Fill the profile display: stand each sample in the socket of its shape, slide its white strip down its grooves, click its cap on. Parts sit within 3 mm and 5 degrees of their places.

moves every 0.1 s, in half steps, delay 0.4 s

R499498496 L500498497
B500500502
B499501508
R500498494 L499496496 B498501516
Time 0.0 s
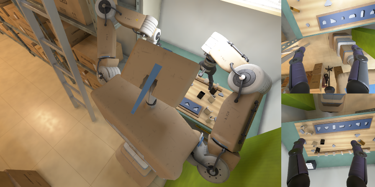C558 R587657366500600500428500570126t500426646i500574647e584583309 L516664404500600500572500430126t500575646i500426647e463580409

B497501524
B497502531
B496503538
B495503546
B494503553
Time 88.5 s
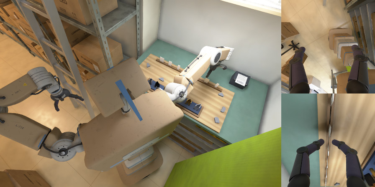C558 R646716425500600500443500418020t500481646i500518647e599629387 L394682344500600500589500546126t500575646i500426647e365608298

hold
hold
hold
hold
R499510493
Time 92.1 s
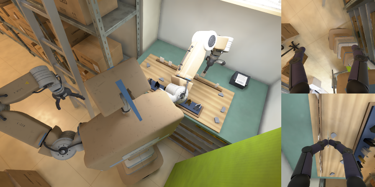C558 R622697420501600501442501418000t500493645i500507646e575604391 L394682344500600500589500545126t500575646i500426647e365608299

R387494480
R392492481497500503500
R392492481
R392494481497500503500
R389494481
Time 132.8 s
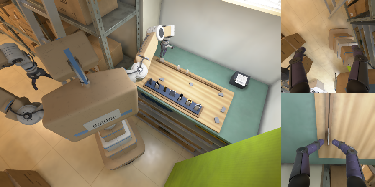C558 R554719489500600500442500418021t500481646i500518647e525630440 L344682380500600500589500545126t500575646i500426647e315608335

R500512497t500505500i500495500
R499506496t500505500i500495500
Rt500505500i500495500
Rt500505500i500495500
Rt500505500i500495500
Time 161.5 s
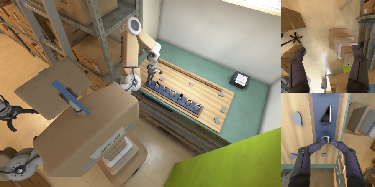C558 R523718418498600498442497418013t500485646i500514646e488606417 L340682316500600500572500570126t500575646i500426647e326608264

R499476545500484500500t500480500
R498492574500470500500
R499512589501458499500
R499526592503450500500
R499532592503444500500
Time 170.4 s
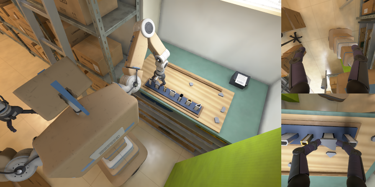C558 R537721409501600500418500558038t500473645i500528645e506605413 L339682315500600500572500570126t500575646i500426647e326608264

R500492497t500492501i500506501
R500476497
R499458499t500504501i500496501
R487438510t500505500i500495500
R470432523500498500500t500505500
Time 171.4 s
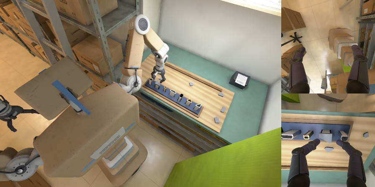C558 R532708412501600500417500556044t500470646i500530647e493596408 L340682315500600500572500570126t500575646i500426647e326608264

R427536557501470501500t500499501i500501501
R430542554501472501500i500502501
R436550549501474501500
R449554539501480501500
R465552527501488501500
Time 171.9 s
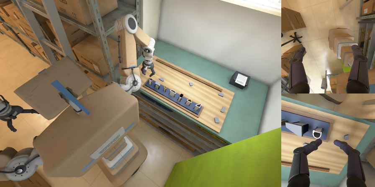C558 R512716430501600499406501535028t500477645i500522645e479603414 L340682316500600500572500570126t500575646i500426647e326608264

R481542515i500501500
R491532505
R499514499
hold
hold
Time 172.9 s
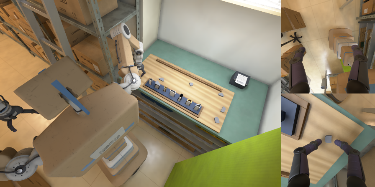C558 R497733441500600499401500517035t500474646i500526647e473617421 L340682316500600500572500570126t500575646i500426647e326608264

hold
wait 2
R502506496503498500500e506504503
R502514496
R499518496500498500500
R500516497500498500500t500505500i500495500
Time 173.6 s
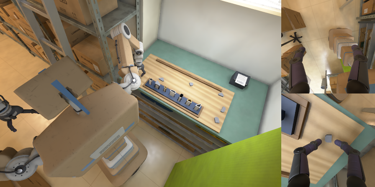C558 R498733442500600499401500517035t500474646i500526647e474617421 L340682316500600500572500570126t500575646i500426647e326608264

R500510497
R500504497t500505500i500495500
Rt500505500i500495500
R500500497t500505500i500495500
Rt500502500i500499500
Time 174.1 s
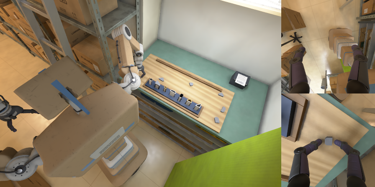C558 R498738441500600500401500515028t500478646i500523647e475620423 L340682316500600500572500570126t500575646i500426647e326608264

Rt500508498i500491497
Rt500514495i500483493
Rt500516494i500480492
R499496499t500512495i500486494
R500480497i500486495
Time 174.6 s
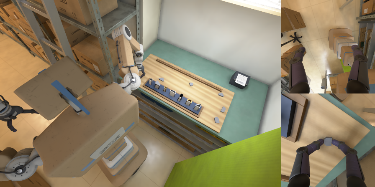C558 R498738441500600500401500515021t500480647i500518647e474620423 L340682315500600500572500570126t500575646i500426647e326608264

R506460495t500511496i500487495
R516436485500496500500
R531420474500488500500t500510497
R548426460500476500500i500487495
R562438450500464500500
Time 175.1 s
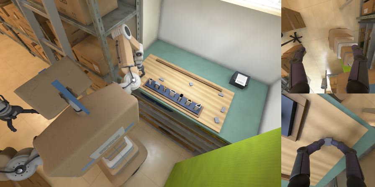C558 R498734441500600500401500515016t500483646i500515646e474617422 L340682316500600500572500570126t500575646i500426647e326608264

R574452441500454500500t500509497i500488496
R580468439499450499500t500508497i500489496e544480491
R583480436499446499500i500490496
R584486435499442499500t500507498i500491497
R584490435499442499500
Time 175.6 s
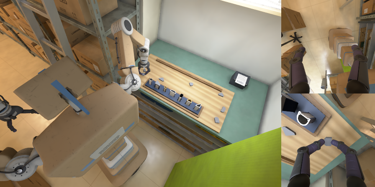C558 R510718432500600501400500494016t500483646i500515646e477606416 L340682315500600500572500570126t500575646i500426647e326608264

R583492436499444499500
R580492436500448500500t500506497i500492497
R578494437500452500500t500506498
R571496444499462499500t500505498i500493498
R559500452499472499500t500506498i500491497e553512492
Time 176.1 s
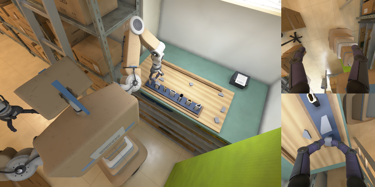C558 R532714416500600500416500446016t500483646i500516646e492603415 L340682315500600500572500570126t500575646i500426647e326608264

R539508466501482499500
R522514479501490499500
hold
R503500497
R500498497
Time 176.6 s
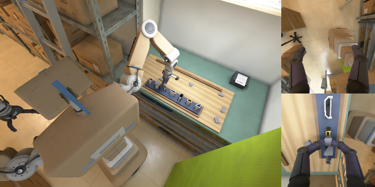C558 R550714402499600500440499420016t500482646i500516646e510607413 L340682316500600500572500570126t500575646i500426647e326608264

hold
hold
hold
R499498496
R497502497
R497506497
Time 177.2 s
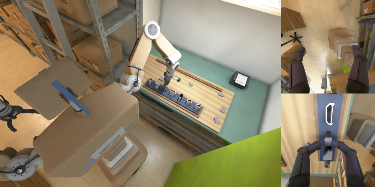C558 R552716400500600500443500418016t500482646i500516646e514609413 L340682316500600500572500570126t500575646i500426647e325608264

R500508497
R500508497t500512495i500482492
R500508497t500521490i500470484
R500508497t500526487i500465479
R500508497
R500508497i500465480
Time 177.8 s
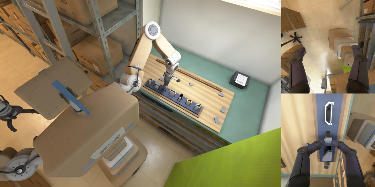C558 R552718400500600500442500418016t500482646i500516646e515610414 L340682316500600500572500570126t500575646i500426647e326608264

R500508497
R500510497
R500514497
R500514497
hold
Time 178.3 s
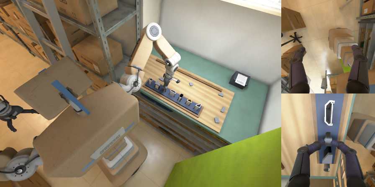C558 R552720400500600500442500418014t500484645i500515645e516612414 L340682316500600500572500570126t500575646i500426647e325608264

hold
R500506497t500519491i500473487
R500502497t500507498i500490497
R500502497t500499500i500501500
R500502497t500497500i500503500
R500500497t500495500i500504500
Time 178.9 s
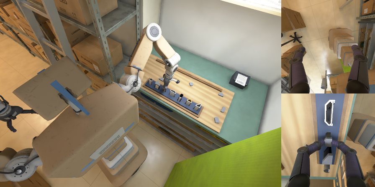C558 R552721400500600501443501418014t500484645i500515645e516612414 L339682315500600500572500570126t500575646i500426647e325608264

R500494497t500494500i500506501
R500480497i500506501
R500470497t500494500i500508501
R500468497t500488501i500514501
R499472496
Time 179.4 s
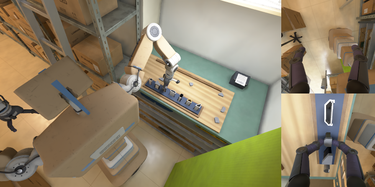C558 R552721400500600500442500418022t500479645i500518645e516612414 L340682316500600500572500570126t500575646i500426647e326608264

R500482497t500492500
hold
hold
hold
hold
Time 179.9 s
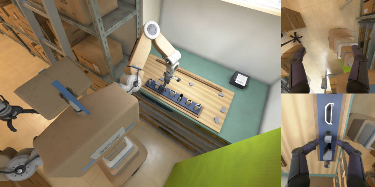C558 R552715400500600500442500418048t500467646i500532647e513609413 L340682315500600500572500570126t500575646i500426647e326608264

B496496496
B489490489
B482484482
B475478476
B469472471
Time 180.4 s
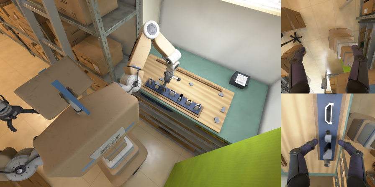C558 R552715400500600500442500418054t500464646i500535647e513609413 L340682316500600500572500570126t500575646i500426647e326608264

B464468466
B461466463
B459464460
B459464461
B461466463
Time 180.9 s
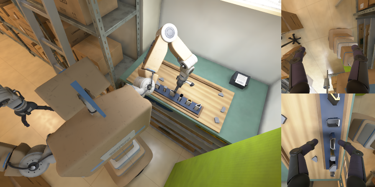C558 R577715388500600500436500423054t500464646i500535647e536609406 L358682322500600500577500563126t500575646i500426647e338608271

B465469466
B470474471
B475478476
B483485484
B491492492
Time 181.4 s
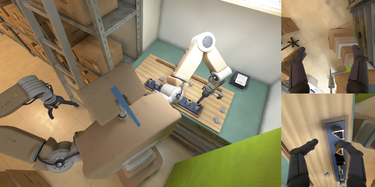C558 R620715363499600500425500434054t500464646i500535647e584609385 L393682331500600500586500551126t500575646i500426647e367608285

hold
hold
hold
hold
hold
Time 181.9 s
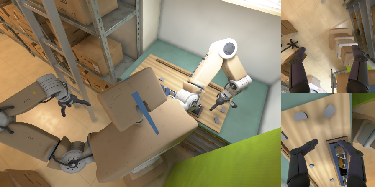C558 R633715352500600501421500438054t500464646i500535647e599608376 L405682333500600500589500546126t500575646i500426647e376608288

hold
hold
hold
R512504510500508500500
R526510525500518500500
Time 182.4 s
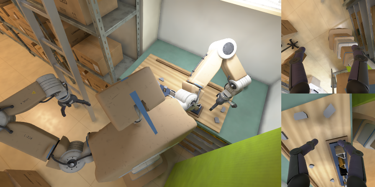C558 R633715352500600500421500438054t500464646i500535647e599609376 L405682333500600500589500546126t500575646i500426647e377608288

R543518542500532500500
R558526556500546500500
R563528564501558499500 L500498497
R563528564501566499500
R562526563501568499500
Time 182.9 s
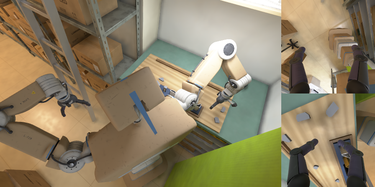C558 R636717357500600500416500446054t500464646i500535647e600610376 L405682333500600500589500546126t500575646i500426647e376608288

R562526563500568497500e536544488
R562528563500568497500e536556491
R565528563500564497500e539566486
R558524556501552499500
R548520545501540499500
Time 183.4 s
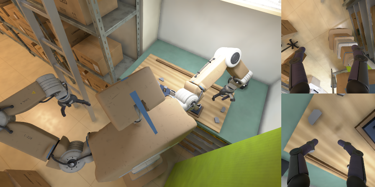C558 R655726376499600500400499507054t500464646i500535647e611620372 L405682333500600500589500546126t500575646i500426647e376608288

R534514534501526499500
R523508522503516497500
R511502509
R503498500501502499500
hold
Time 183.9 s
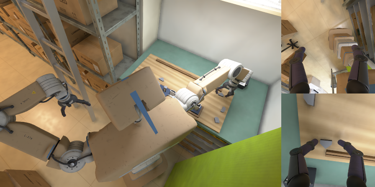C558 R669732390499600499412500547054t500464646i500535647e619634368 L405682333500600500589500546126t500575646i500426647e376608288

hold
R502506496
R502514496
R502516496
R500514497t500506500i500494500
R500510497t500501500i500498499
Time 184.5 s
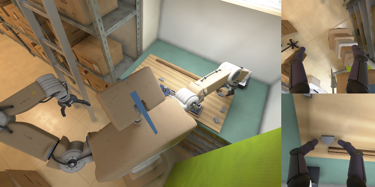C558 R671734392500600500414500552054t500464646i500535647e621639366 L405682333500600500589500546126t500575646i500426647e376608288

R499504496t500506499i500490498
R499500496t500505500i500495500
Rt500504501
Rt500504501i500497501
Rt500502500i500499500
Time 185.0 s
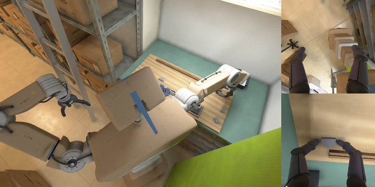C558 R671738392500600500414500552047t500467646i500531646e621643366 L405682333500600500589500546126t500575646i500426647e376608288

Rt500507498i500490498
Rt500513496i500481494
R500496497t500516495i500476492
R500480497499500499500
R500460497
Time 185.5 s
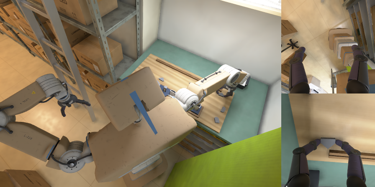C558 R671738392500600500414500552039t500472646i500528646e621643366 L405682333500600500589500546126t500575646i500426647e376608288

R499434496
R497416497t500514496i500480494
R497418497e493460498
R499430496e496472496
R499448496t500513496i500481494e497476494
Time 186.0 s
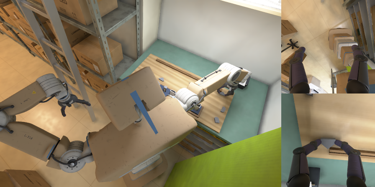C558 R672733392501600500414501552035t500473645i500525646e621640366 L405682333500600500589500546126t500575646i500426647e376608288

R497464497
R497480497
hold
hold
hold
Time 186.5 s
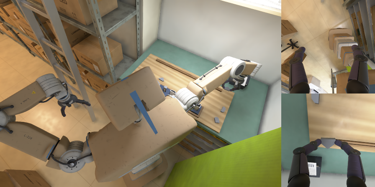C558 R672715392501600500414501552035t500473645i500526646e618627366 L405682333500600500589500546126t500575646i500426647e376608288

B498503499
B493512496
B490520494
B490520494
B494511497
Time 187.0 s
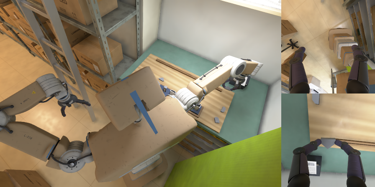C558 R672714392501600499414501552035t500473645i500526646e618627365 L405682333500600500589500546126t500575646i500426647e376608288

hold
hold
hold
hold
hold
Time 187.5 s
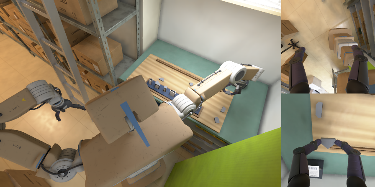C558 R667713382501600500415501553035t500473645i500526646e615627357 L400682327500600500589500545126t500575646i500426647e372608283

hold
hold
hold
R480496494
R455494487
